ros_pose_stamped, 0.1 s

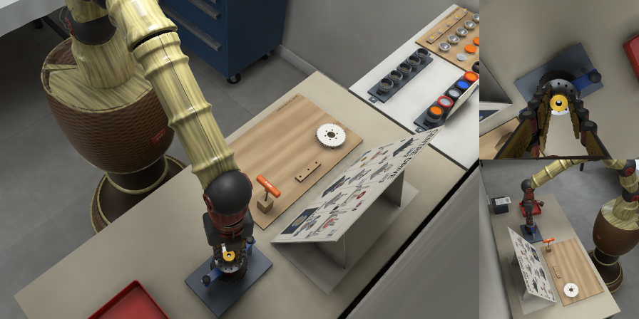R 678 -231 133, 0 -1 -100, -59 -81 1, 25. Base. Camera 908 -507 1039, -34 45 -83, 79 61 1
pose: {position: {x: 0.6781, y: -0.2313, z: 0.1332}, orientation: {x: 0.951, y: -0.308, z: 0.001, w: 0.005}}
gripper: {position: 0.0254}
base: {forward: 0.0000, left: 0.0000, turn_left: 0.000}

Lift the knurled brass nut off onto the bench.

pose: {position: {x: 0.6787, y: -0.2310, z: 0.1342}, orientation: {x: 0.977, y: -0.215, z: 0.001, w: 0.004}}
gripper: {position: 0.0000}
